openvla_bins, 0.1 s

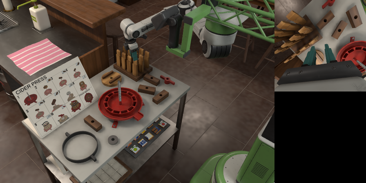R -20 -220 1633, 14 68 72, 37 64 -68, 32. Base. Camera 1172, 0 -72 -69

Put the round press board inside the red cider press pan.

112 141 136 128 121 119 86 128 128 128
